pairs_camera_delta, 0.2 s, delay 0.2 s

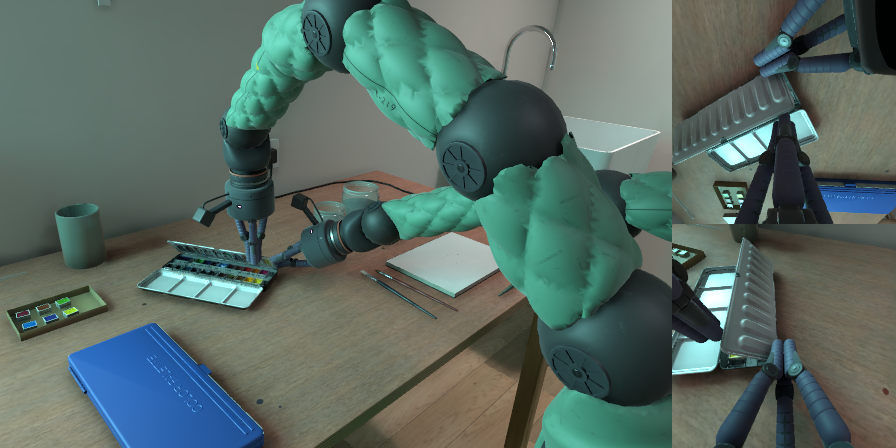R -121 75 963, -84 32 45, 7 -75 66, 2. L -150 60 891, -2 90 44, 96 15 -26, 2. Camera 473, 4 -92 -39

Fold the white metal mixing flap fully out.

R: position x=+4 y=-7 z=+8 rotation rx=-0.2 ry=+2.0 rz=+0.7 grip=-2 | L: position x=+10 y=-26 z=+26 rotation rx=+10.9 ry=+2.2 rz=-2.4 grip=-2
